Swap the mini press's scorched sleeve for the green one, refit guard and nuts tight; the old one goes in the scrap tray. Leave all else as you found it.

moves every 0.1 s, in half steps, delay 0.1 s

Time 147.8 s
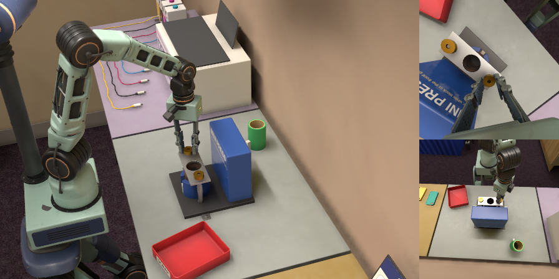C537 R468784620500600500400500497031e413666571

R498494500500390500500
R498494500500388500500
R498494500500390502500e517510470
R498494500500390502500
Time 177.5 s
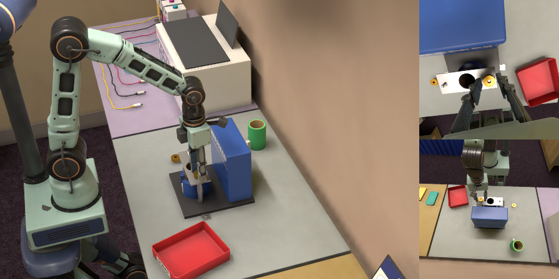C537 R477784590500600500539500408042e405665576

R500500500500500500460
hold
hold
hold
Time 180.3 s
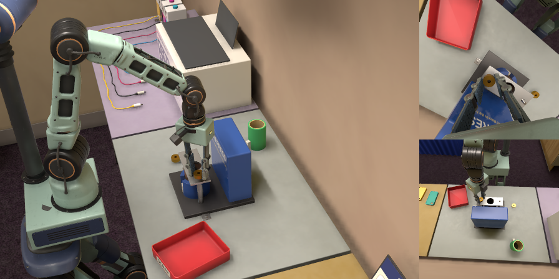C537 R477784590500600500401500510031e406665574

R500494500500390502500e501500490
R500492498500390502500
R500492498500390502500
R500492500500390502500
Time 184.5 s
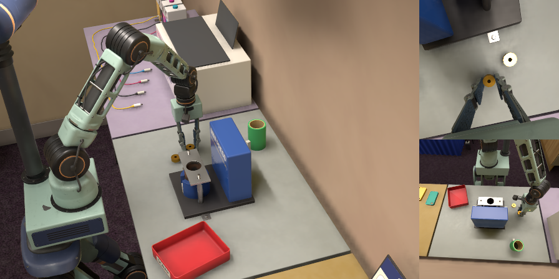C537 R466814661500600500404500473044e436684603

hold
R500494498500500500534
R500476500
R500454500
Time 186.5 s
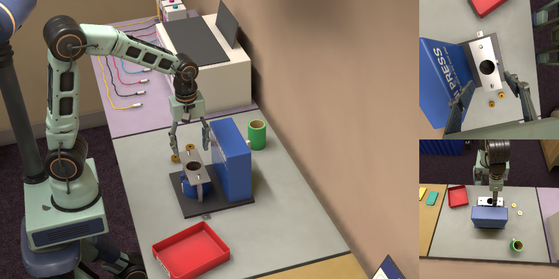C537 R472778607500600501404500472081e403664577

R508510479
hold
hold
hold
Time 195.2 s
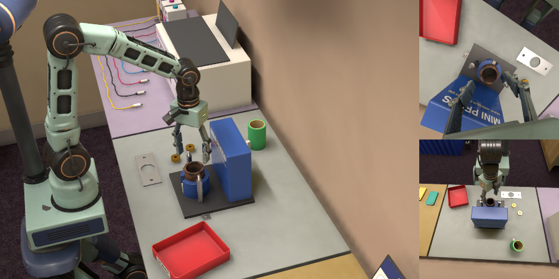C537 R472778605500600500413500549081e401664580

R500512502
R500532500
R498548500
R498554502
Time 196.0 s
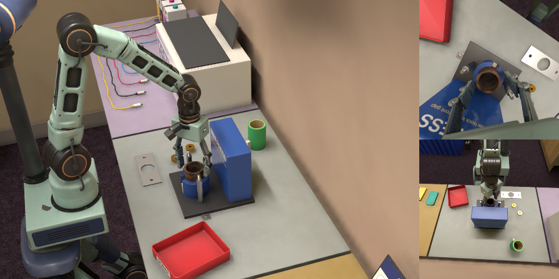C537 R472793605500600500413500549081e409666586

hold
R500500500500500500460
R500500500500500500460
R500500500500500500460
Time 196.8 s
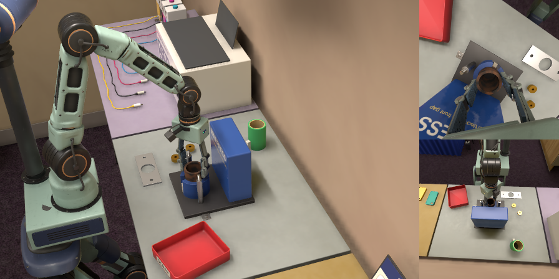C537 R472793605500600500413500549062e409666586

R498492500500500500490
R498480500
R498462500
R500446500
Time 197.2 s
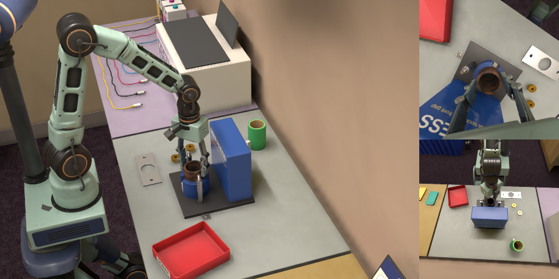C537 R472790605501600500413501549062e406665584

R500438500
R500426500
R500416502
R500406502
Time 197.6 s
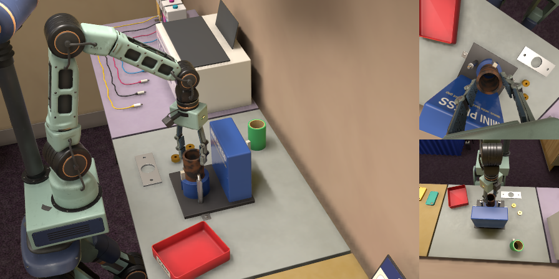C537 R472776606501600500413501549062e399664579

R500418500
R500454498
R500478500
hold
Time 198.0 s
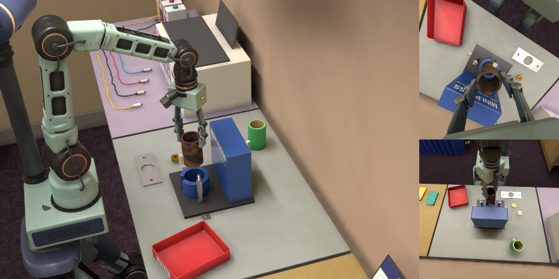C537 R472763605500600500413500549062e395663576

hold
hold
hold
hold
R500492482500498500500
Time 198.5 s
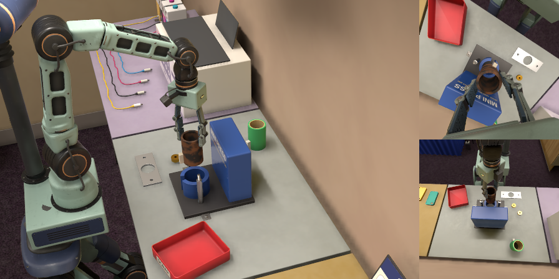C537 R472763606500600500413500549062e395663576

R499484460
R498484432500498502500
R498490412500496502500
R499496402500496500500
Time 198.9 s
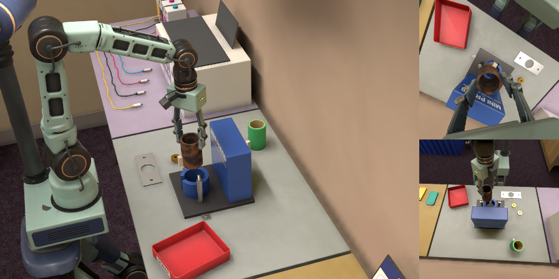C537 R472760592499600500412499547062e391663573

R498496398498496500500
R498498398498496500500
R498500400498496500500
R498504400498496500500
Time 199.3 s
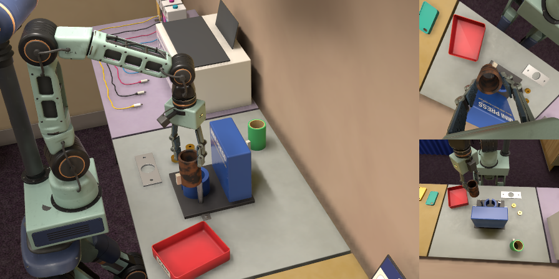C537 R472760569500600500410499544062e389663570

R498508400498496500500
R499522403500496500500
R499536407500496500500
R499556420498494500500
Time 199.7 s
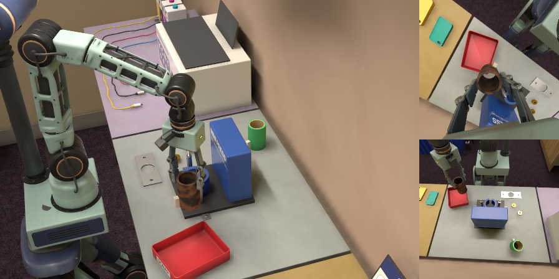C537 R472764551500600501409499541062e394663570

R499572436498494498500
R499588454498496498500
R499594472498496500500
R501586488498496500500
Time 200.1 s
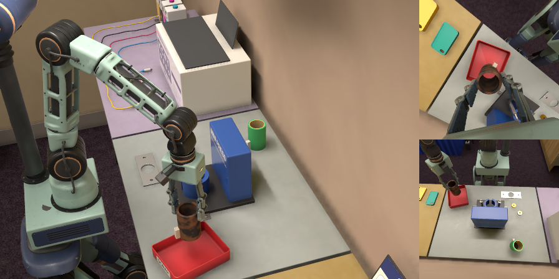C537 R471783537499600500407499538062e407665572

R500572498e554514512
R498552500
R500532500
R500514500
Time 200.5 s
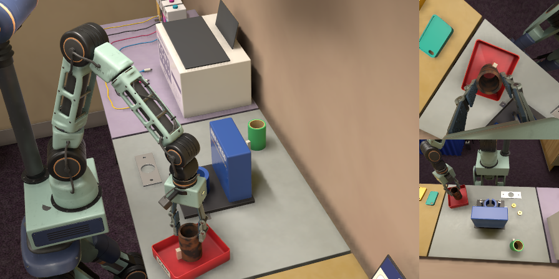C537 R471795537500600500407500537062e417668574

hold
hold
R500502500500500500519
hold
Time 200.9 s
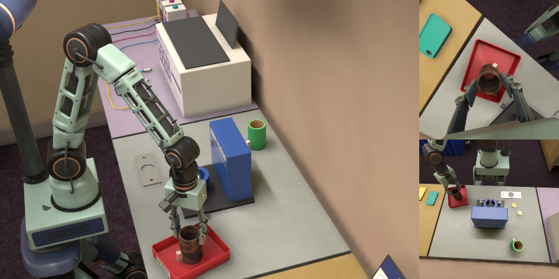C537 R471795537500600500407500537062e417668574

hold
hold
hold
hold
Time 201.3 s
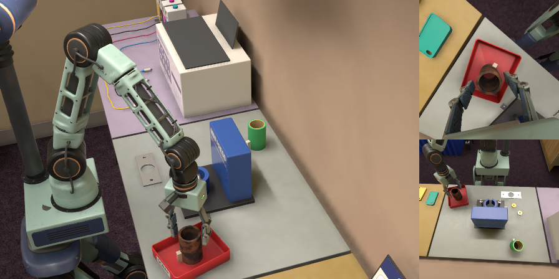C537 R471796537500600500407500537081e417668574

R500488502
R500466502
R499446512500498500500
R498436532
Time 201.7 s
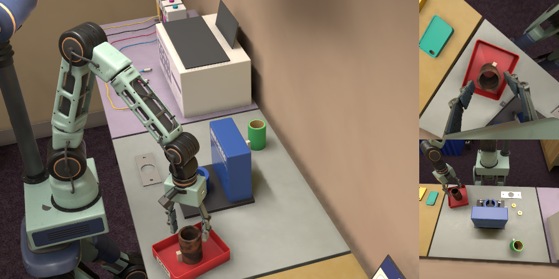C537 R471789538500600500407500536081e411666573

R495444561
R490464588500498500500
R488486602
R490494608
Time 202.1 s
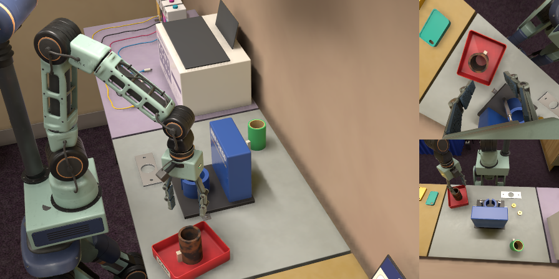C537 R469780558500600499406501535081e397663572

R490498608502498502500
R488500606
R488500608502498500500
R488500606502498500500
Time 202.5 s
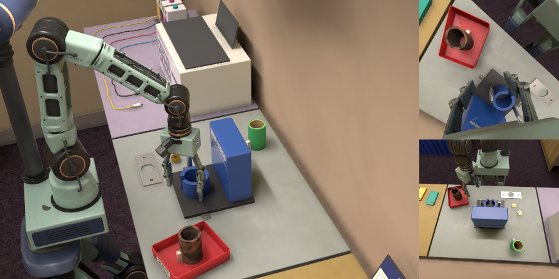C537 R467780582500600499406501534081e393663573

R488500606502498500500
R488500608
R490500608502498500500
R490500608
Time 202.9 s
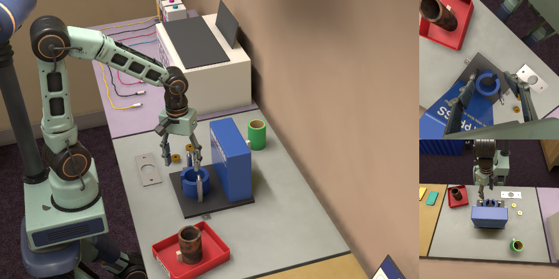C537 R464780602500600499406501533081e395663576

R489502610502498502500
R490502606
R496500607502498500500
R503500608
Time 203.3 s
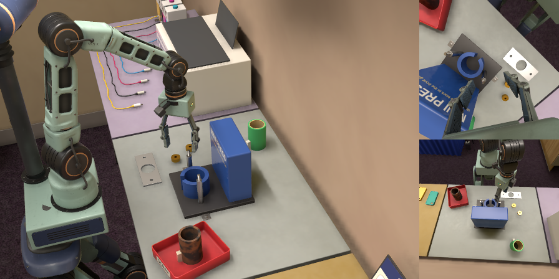C537 R462780626500600499405500532081e400664585

R516500605502496500500
R534500599
R555500588502498500500e548530567
R575502574502498500500e552536566
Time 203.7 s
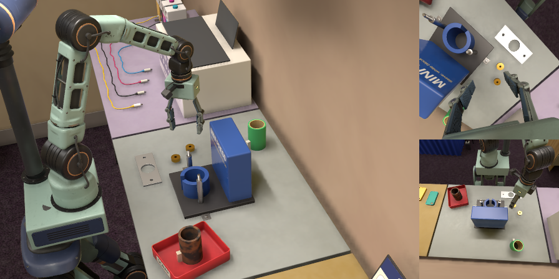C537 R471780650499600499404500530081e410669598

R589502558
R599500539502498500500
R604500526
R607502520502498498500
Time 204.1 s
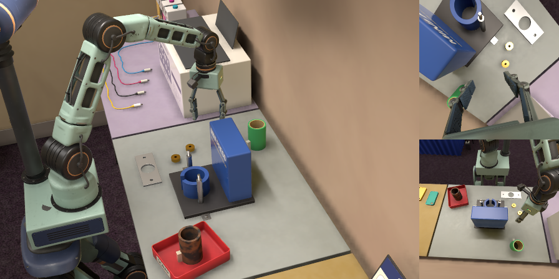C537 R490780658499600499404499528081e424679610

R607502518
R607504516502498498500
R605508516
R605514518502498498500
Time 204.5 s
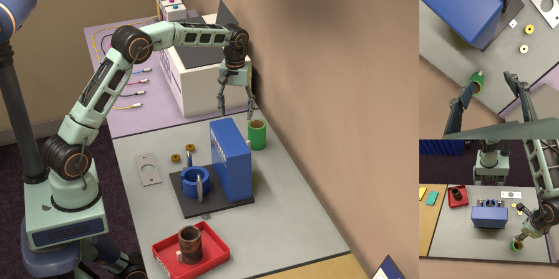C537 R516781662499600500404499527081e441694616

R584522516
R553528510
R527520505
R510508501
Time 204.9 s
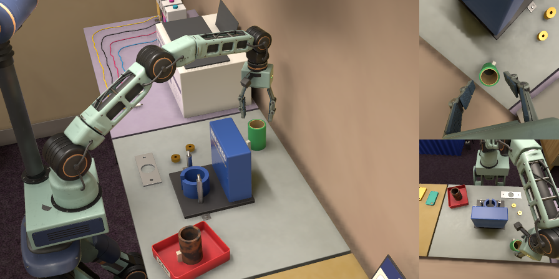C537 R526786664499600500404499526081e452709618

R502502500500498498500
hold
hold
R496512502
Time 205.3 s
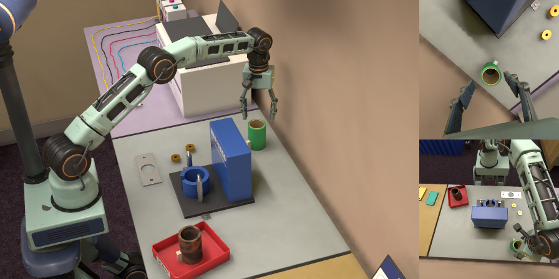C537 R526786664500600500403500526081e451709619

R492524503500498500500
R492532501
R496534500500498500500
R498532500
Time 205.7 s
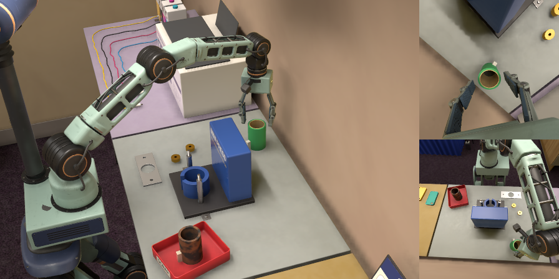C537 R525793664500600500403500524081e451709619

R498526500
R500512500
R500504500
hold
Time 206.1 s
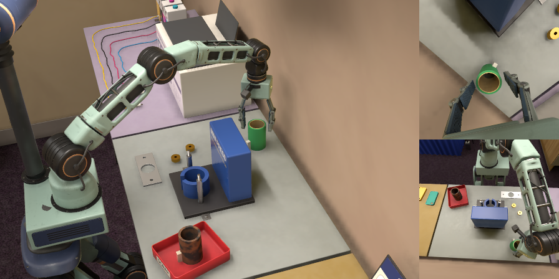C537 R525796664500600500403500524081e451710619

R500500500500500500460
R500498500500500500460
R500500500500500500460
R500500500500500500460
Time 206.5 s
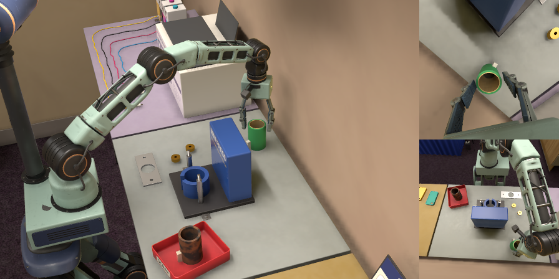C537 R525796664500600500403500524062e451710619

R500500500500500500460
R500500500500500500490
R500496500500500500490
R500478500500500500490
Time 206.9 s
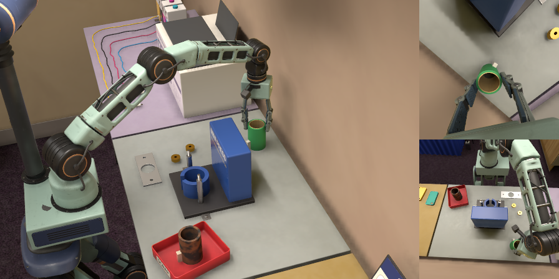C537 R525796664500600500403500524062e451710619

R500454500500502500500
R500428500500504500500
R500408500500506500500
R498400498500506500500
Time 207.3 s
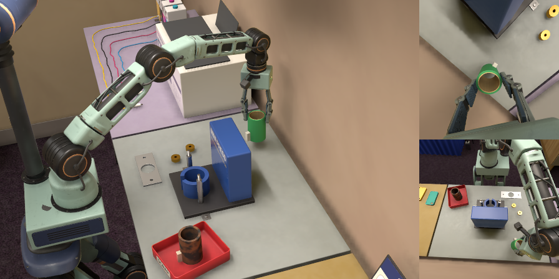C537 R524782664500600500404500527062e450707618

R492398497500506500500
R468414488500508500500
R443430478500508500500
R420456467500506500500
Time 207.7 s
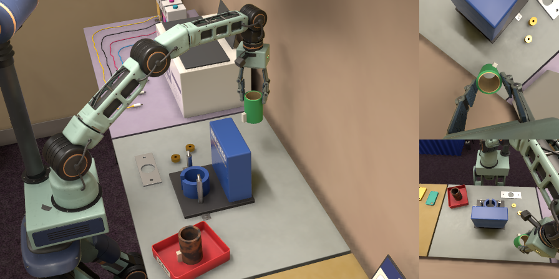C537 R518763662500600500405500532062e443696615

R409484462500506500500e414408468
R405498461498506502500
R401500461498506502500
R401500461498506502500
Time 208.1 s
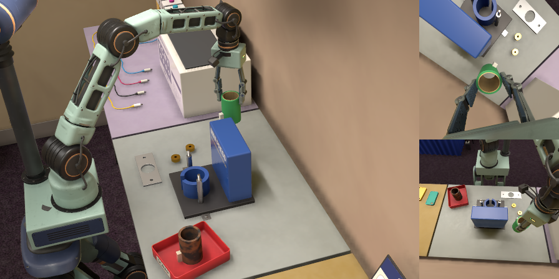C537 R495761652501600500407501537062e424678606

R403500461498506502500
R410498454498506502500
R415498445498506502500
R435498427500508502500
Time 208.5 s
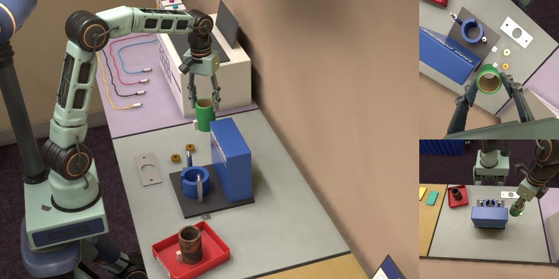C537 R476761641501600500409501541062e408668594

R457500410500508502500
R482500399498506502500
R496500398498506502500
R500500399498506502500
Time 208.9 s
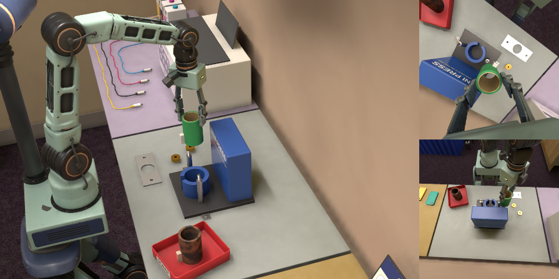C537 R472761620500600501411500546062e399664581

R501498405498506500500
R502498427498504500500
R500498452
R499500478498502500500
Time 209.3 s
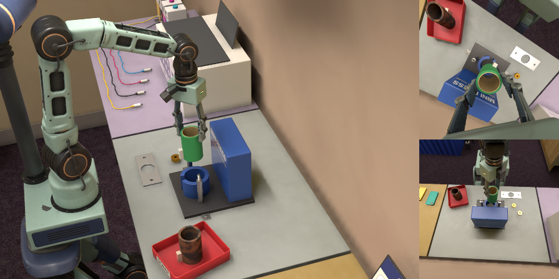C537 R472761606500600500412500548062e394663576

hold
hold
hold
hold
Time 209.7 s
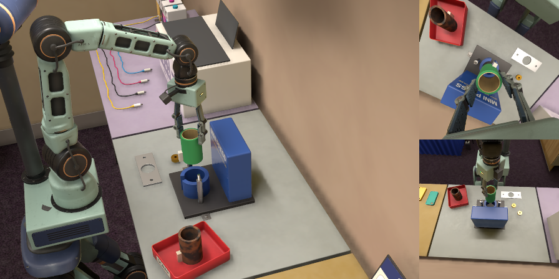C537 R472761605500600500413500549062e394663576

R500518500
R502536500
R502550502500498500500
R500556502
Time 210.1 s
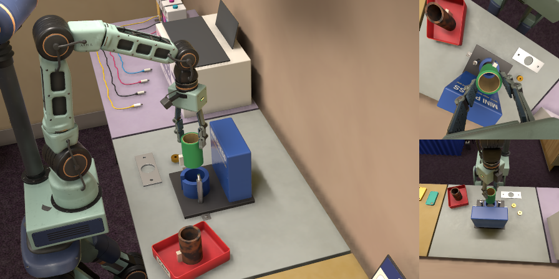C537 R472768605500600500412500548062e397663578

R500554500
R500546500
R500532500
R500522500
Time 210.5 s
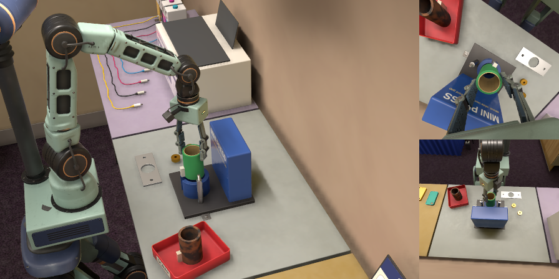C537 R472778606500600500412500548062e401664580

R500518498
R500516500
R500512500
hold
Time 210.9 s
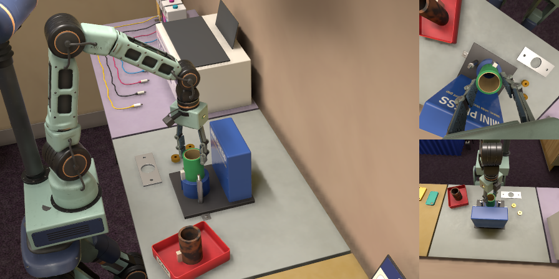C537 R472780605500600500412500548062e402664581

R500506500
hold
R500508500
R500520500
R500534500
R500542500
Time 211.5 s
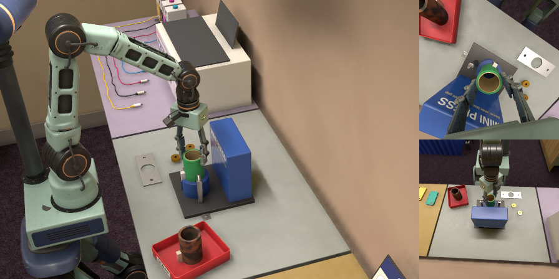C537 R472783605500600500412500548062e403665582

R500544500
R500542500
R500540500
R500534500
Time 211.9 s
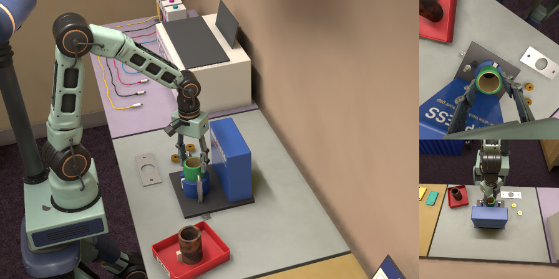C537 R472790605500600500412500548062e408666585

R500528500
R500518500
hold
hold
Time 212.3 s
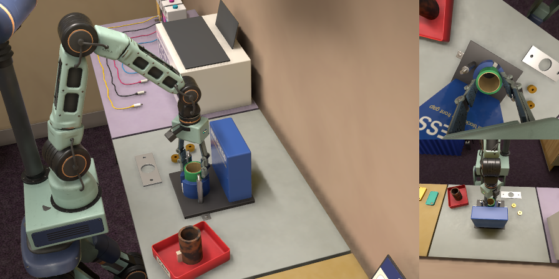C537 R472793605500600500412500548062e409666586

R498506500
R500502500500500500519
R500500500
hold
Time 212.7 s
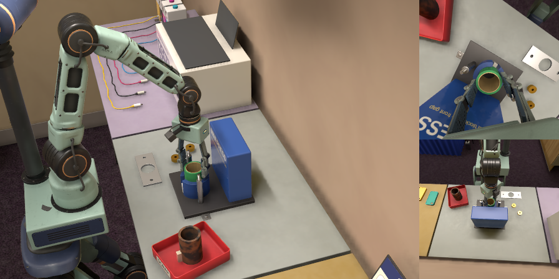C537 R472793605500600500412500548072e409666586

hold
R500496500
R500478500
R498458500
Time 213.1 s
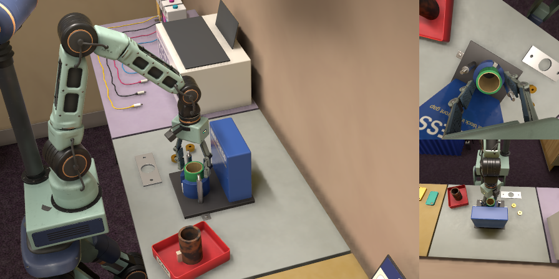C537 R472790605500600500412500548081e407666585

R495438505500494500500
R485430512500486502500
R457448531500480502500
R432472552500474500500
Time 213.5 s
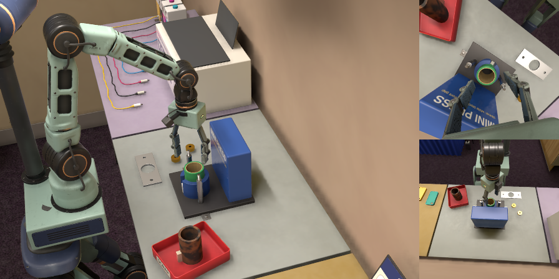C537 R468778609500600500408500540081e398664579

R419490562498472500500
R415498564500472500500
R417502562500472502500
R417504562500472502500
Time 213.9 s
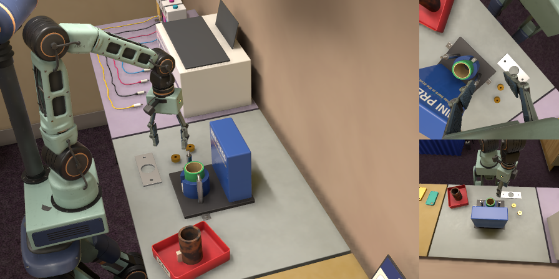C537 R450777622501600500402501519081e390663575

R417514562500470502500
R422530557502468502500
R441558543502468502500
R461582531500466502500
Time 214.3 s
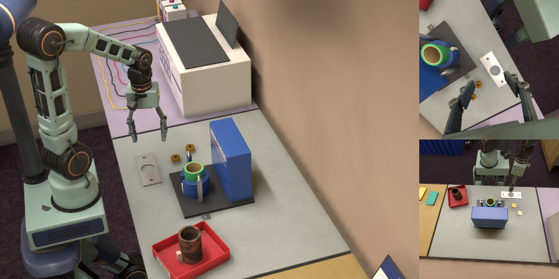C537 R433784634501600500400501496081e390663577

R480596516500468502500
R493594505502474502500
R500576498502482502500
R502550498502488500500e523510540
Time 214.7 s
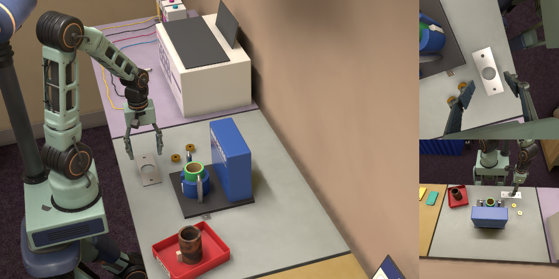C537 R431804636500600499403500475081e400665591

R500524500502494500500
hold
hold
hold
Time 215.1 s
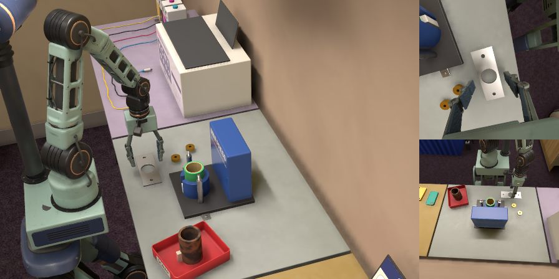C537 R431806636500600500404500473081e401666593

R500518500
R500534498
R500536498
R500528500
